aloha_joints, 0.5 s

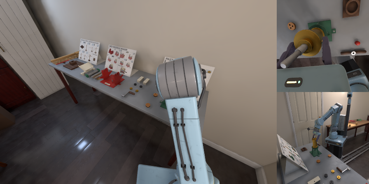R joints -41 30 -55 106 -138 -36 1, 605 -23 188, 44 -17 -88, -36 -93 0, 67. Torso joints 495. Base. Camera 24 195 641, 75 9 -65, 12 -99 0
[-0.713, 0.521, -0.957, 1.854, -2.409, -0.630, 0.024, 0.93, 0.495, 0.000, 0.000, 0.000]

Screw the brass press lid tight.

[-0.211, 0.452, -0.452, 1.752, -2.194, -0.784, -0.862, 0.93, 0.495, 0.000, 0.000, 0.000]
